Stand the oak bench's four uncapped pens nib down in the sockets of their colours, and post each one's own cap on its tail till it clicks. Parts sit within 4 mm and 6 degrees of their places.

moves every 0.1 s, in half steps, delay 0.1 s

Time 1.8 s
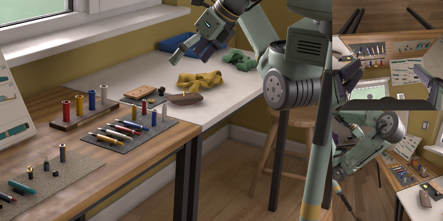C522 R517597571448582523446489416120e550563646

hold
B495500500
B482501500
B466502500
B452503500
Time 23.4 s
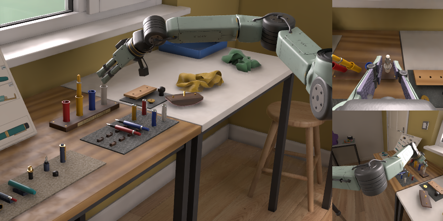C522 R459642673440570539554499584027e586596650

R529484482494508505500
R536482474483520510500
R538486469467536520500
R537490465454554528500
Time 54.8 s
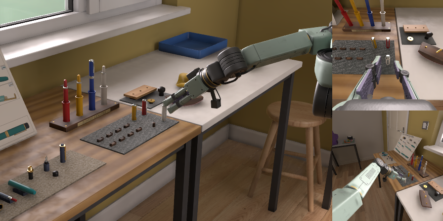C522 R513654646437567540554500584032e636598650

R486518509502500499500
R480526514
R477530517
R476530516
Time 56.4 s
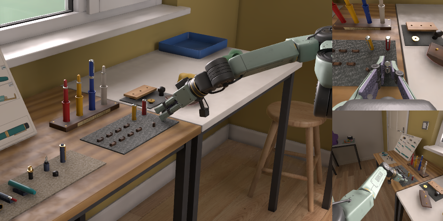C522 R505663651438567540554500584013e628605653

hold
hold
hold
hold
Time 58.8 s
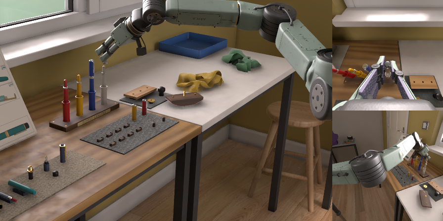C522 R456625675438567540554500584013e584589648

hold
hold
hold
hold
R501504502
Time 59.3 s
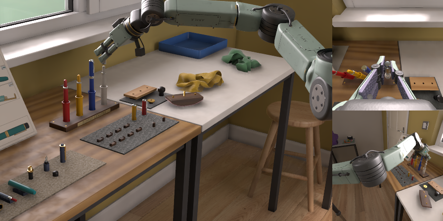C522 R456626675438567540554500584013e584590648

R501510502498500501500
R500516500
R500520500
R500522500
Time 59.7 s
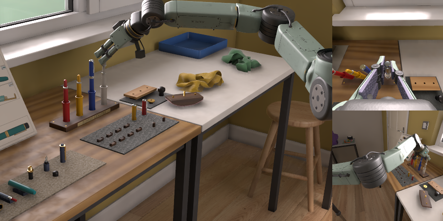C522 R456628675437567540554501584013e584591649

R500524500
R500524500
R500522500
R502518499
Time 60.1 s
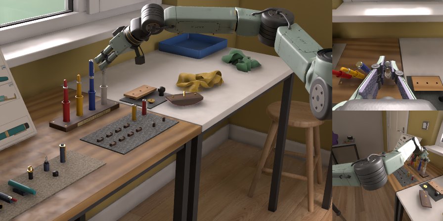C522 R456633675437567540554501584013e584593649

R502516499
hold
hold
R501510502
R501506502498500496519
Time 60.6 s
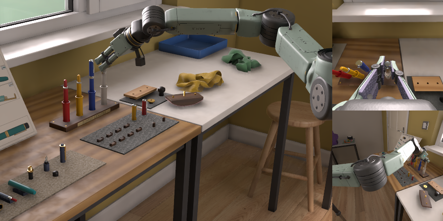C522 R456633675437566540554501584013e585593649

R501504502
R498500501
hold
hold
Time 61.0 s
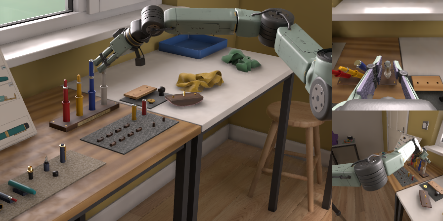C522 R456633675438567540554501584032e584593649

hold
hold
R504498498
R506496495
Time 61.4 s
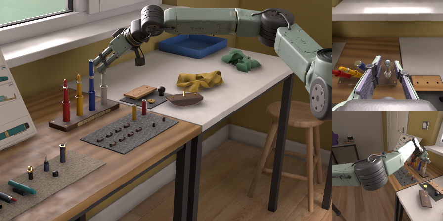C522 R456633675438567540554501584032e584593649

R519490489e518498505
R531486481
R548490471
R562500462
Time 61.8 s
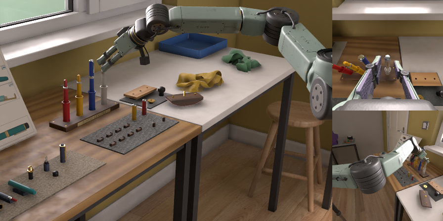C522 R460631672438567540554501584032e588592650

R578520459501500502500
R585540460
R590558460501500502500
R590570462
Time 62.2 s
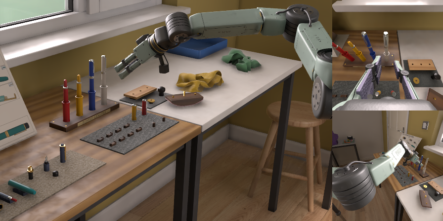C522 R477636664437566540554500584032e603590652

R586572466501500502500
R577568471
R559556479e550536503
R541540488
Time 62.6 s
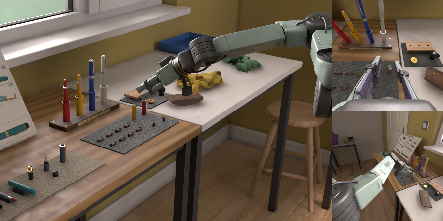C522 R495651657436565541554500584032e621598653

R520524495
R508514498502500499500
hold
hold
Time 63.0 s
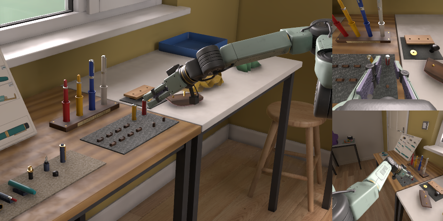C522 R497655656436565541554500584032e623600653

hold
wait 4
R496502502
R494506505
R485516509
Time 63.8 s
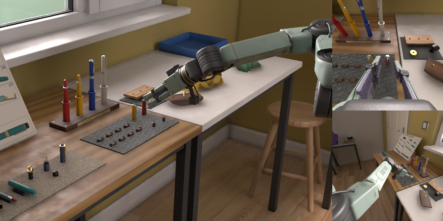C522 R497655656436565541554500584032e623600653

R478524515
R475530516498498501500
R475530516
R479524512500500500500
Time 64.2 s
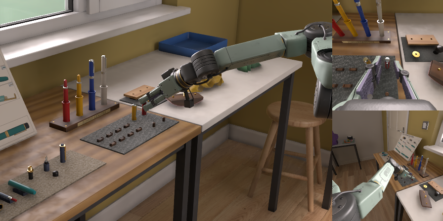C522 R493660660435565540554501584032e618604655

R485516509
R491510504
hold
R498502501
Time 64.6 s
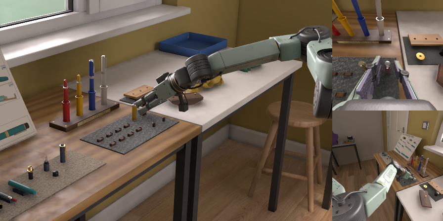C522 R490663661436565541554500584032e616606655

hold
R501500502500500500468
hold
R500500500
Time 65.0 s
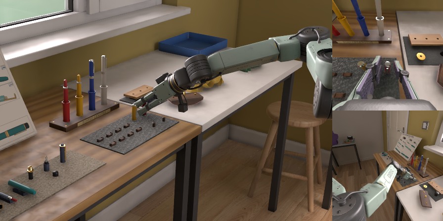C522 R490663662436565541554500584029e616606655

hold
hold
hold
hold
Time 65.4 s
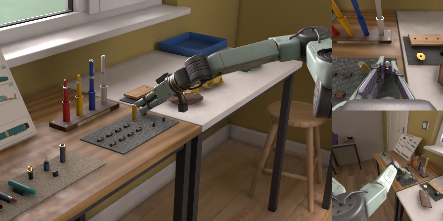C522 R490663661436565541554500584013e616606655

hold
hold
hold
hold
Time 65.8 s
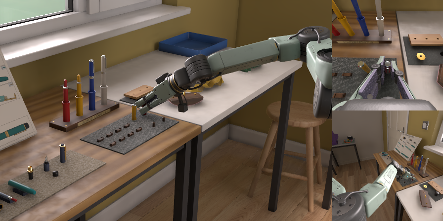C522 R490663661436565541554500584013e616606655

hold
R500498500
R500494500
R500482500
R500468500
R497448499
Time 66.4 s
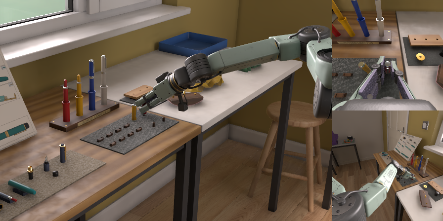C522 R490661661436565541554500584013e616604655

R494430496
R478416491
R458406482
R430404469
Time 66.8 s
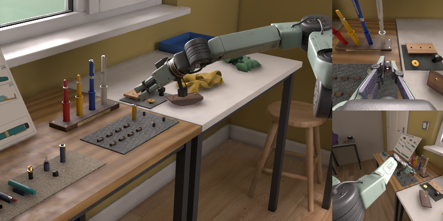C522 R487646660436565541554500584013e612593653

R406408460
R386422454
R373436451
R367458448e366496464
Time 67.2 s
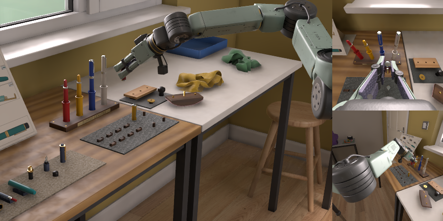C522 R466628652436565541554500584013e590584648

R370478449
R382496452
R401506458
R423510468
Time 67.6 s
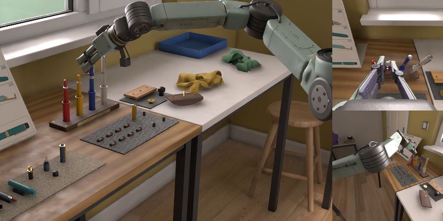C522 R444624643436565541554500584013e570586641

R449510480
R473506490
R489504496
hold
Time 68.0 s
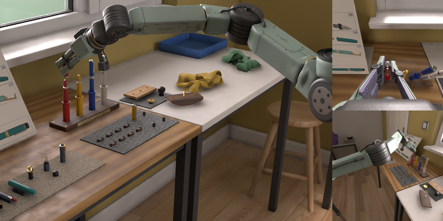C522 R431625637436565541554500584013e558588634

hold
R501502502
hold
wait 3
R501504502
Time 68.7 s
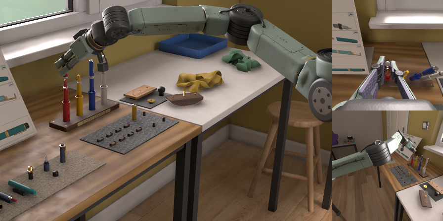C522 R431625638436565541554500584013e558588634

R501510502
R501514502
R501520502
R500522500
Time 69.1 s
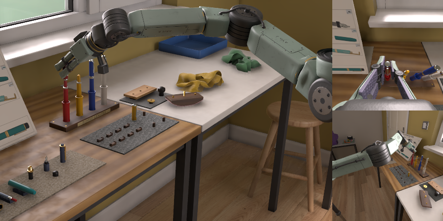C522 R431628638436565541554500584013e559589635

R500524500
R500524500
R500522500
R500518500
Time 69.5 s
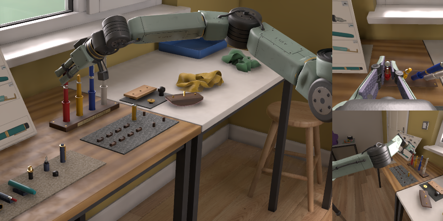C522 R431632638435565541554500584013e558591636

R501516502499500498500
hold
hold
R501510502
R501504502499500498519
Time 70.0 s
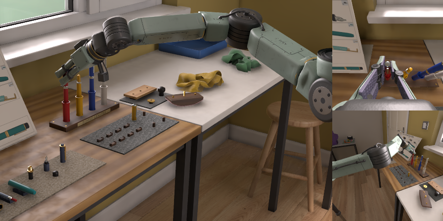C522 R431633638435564541554501584013e559592636

hold
R498502501
hold
hold
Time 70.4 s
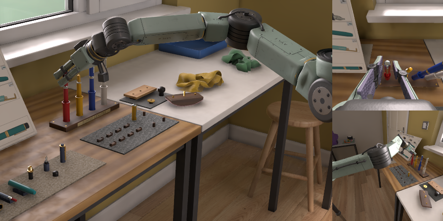C522 R431633638436565541554501584030e559592636

hold
hold
R504498498
R509496496
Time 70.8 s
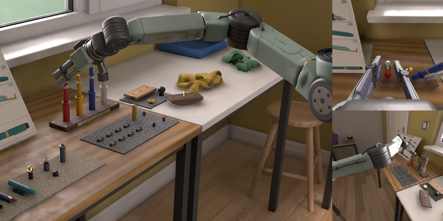C522 R431633638436565541554500584032e559591636

R519492489
R531488481
R552490473
R571500473
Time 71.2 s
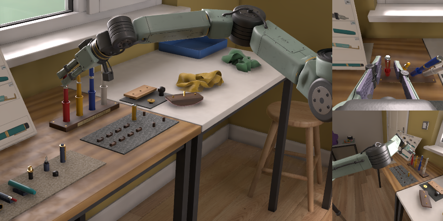C522 R438631634435565541554500584032e563588638

R594520484e570492536
R612540503e589502544
R625558521e606510547
R634568532e619516546
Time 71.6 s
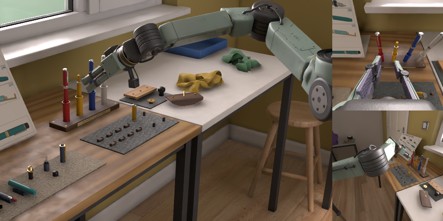C522 R457636633435564541554500584032e575587644

R631572540e622522538
R627570544e622528529
R601558541
R570540531
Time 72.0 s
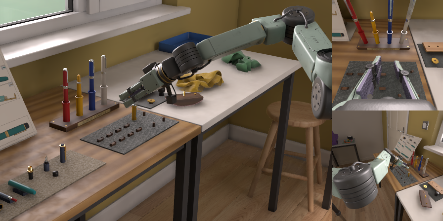C522 R485651642435565541554501584032e606593653

R538524520
R516514510
hold
hold
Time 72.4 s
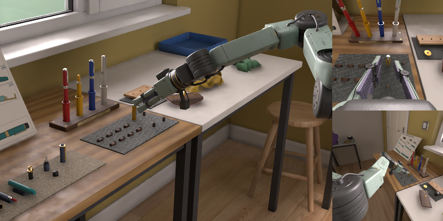C522 R490654645435565540554501584032e611594653

R500500500
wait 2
R496502502
R494508505502500499500
R487516510
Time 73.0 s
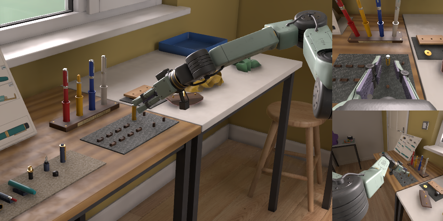C522 R489655645436565541554500584032e610595653

R480524514
R475530516500502500500
R475530516
R480524514
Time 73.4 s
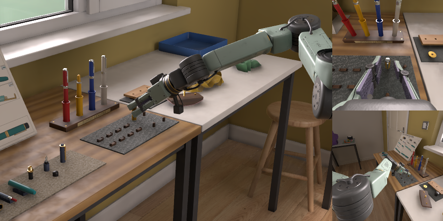C522 R485660648436565541554500584032e607598654

R487516510
R492510506
hold
R498502501
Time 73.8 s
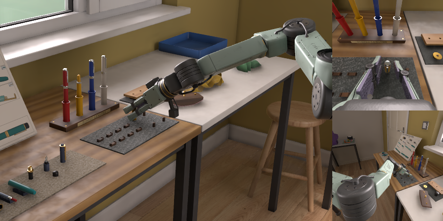C522 R482663650436565542554500584032e604600654

R500500500500500500468
hold
R500500500
hold
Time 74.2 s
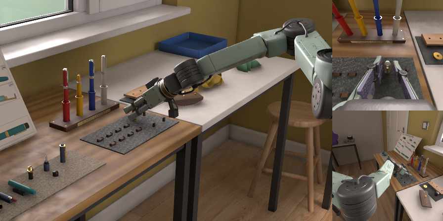C522 R482663650436565542554500584019e604601654

hold
hold
hold
hold
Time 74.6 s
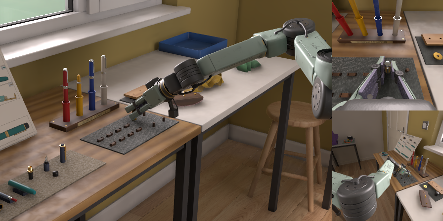C522 R482663650436565541554500584013e604601654

hold
hold
R500498500
R500494500
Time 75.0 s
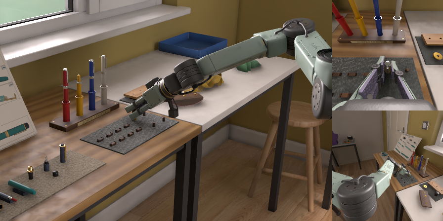C522 R482663650436565541554500584013e604601654

R500482500
R500468500
R497448499
R493432499
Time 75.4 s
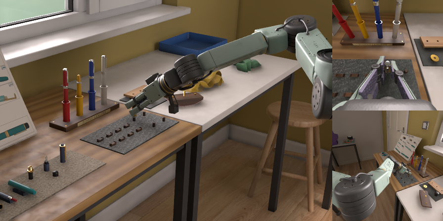C522 R482657650436565542554500584013e604596653

R480416496
R466406494
R442402490e456468486
R424408489e436498490
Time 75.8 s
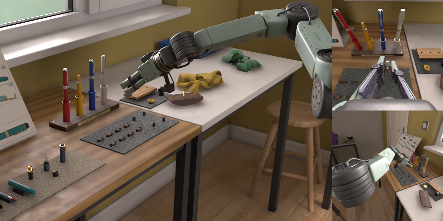C522 R475638648436565541554500584013e600586650

R410424492e419504487
R403438495
R399458497
R403478501
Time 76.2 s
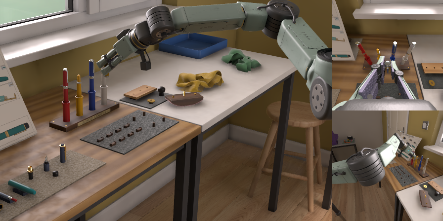C522 R458625647437566541554500584013e586586648

R415496507501500502500
R433506512
R454508515
R471508514
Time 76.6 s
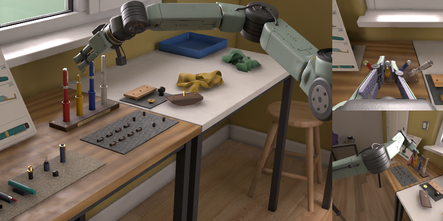C522 R441625649437565541554500584013e569589641

R485506511
R494504505
hold
hold
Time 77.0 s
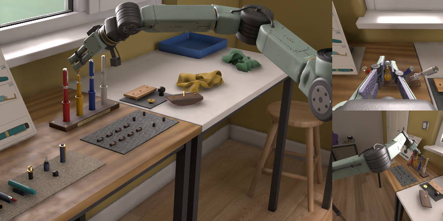C522 R439625650436565541554500584013e567590641

hold
R502502499
R502504499
R500508500
R501514502
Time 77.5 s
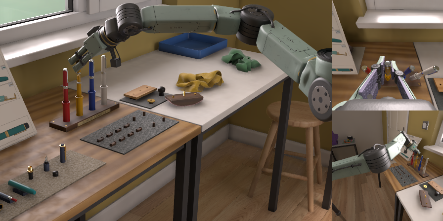C522 R439626650436565541554500584013e567590641

R500520500498500501500
R500524500
R500526500
R500526500
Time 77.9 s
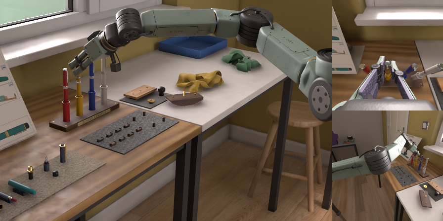C522 R439630650436565541554501584013e567591641

R500522500
R502516499
R500516500
hold
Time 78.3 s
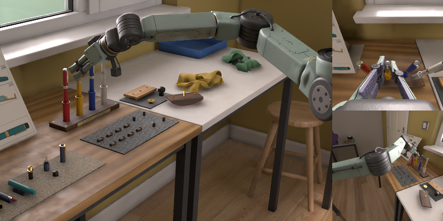C522 R439633650435564541554501584013e568593642

R498518501
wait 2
R498510501
R498506501498500496519
R498504501
R500504500
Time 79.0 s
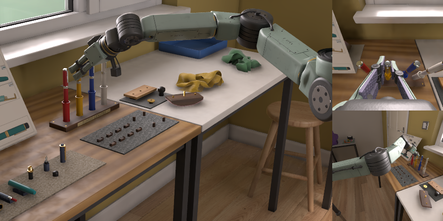C522 R439633650436565541554500584015e567593642

hold
hold
hold
hold
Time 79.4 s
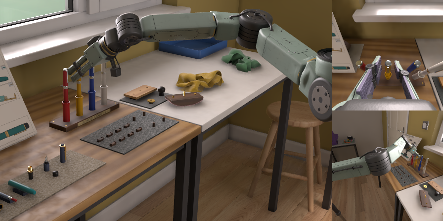C522 R439633650436565541554500584032e567593642

R502498499
R505494497
R514482491
R522470485
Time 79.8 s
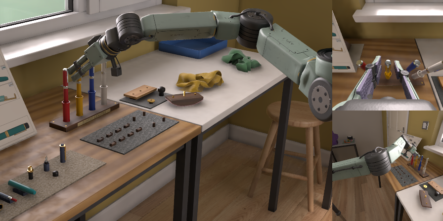C522 R441632649436565541554500584032e568592642

R534456478
R541448474500500500528
R546442472e536468505
R544444471e532484507
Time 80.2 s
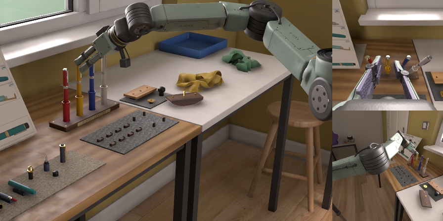C522 R449621644436565541554500584037e575585643

R537452476e522502509
R529464482e517502508
R517478490
R508490494
